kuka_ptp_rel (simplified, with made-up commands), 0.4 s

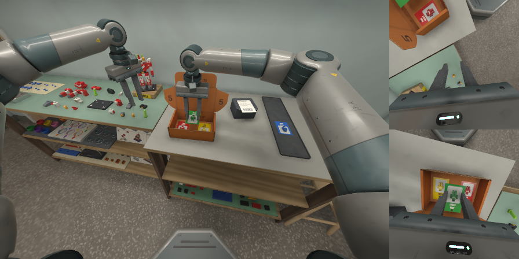R joints 100 13 -93 87 -81 90 -99, 622 10 98, 0 0 -100, 13 99 0, 41. L joints 104 40 -92 86 -80 98 -74, 667 276 161, 0 0 -100, -86 50 0, 40. Torso joints 551. Base. Head 0 45. Camera 137 1 499, 71 0 -71, 0 -100 0

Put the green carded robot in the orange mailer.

R: PTP_REL {A1 -4.11, A2 0.09, A3 -2.16, A4 0.95, A5 -3.92, A6 -3.37, A7 0.80}
R: GRIP(38.6)
L: PTP_REL {A1 0.01, A2 0.03, A3 0.00, A4 0.07, A5 0.00, A6 -0.01, A7 0.03}
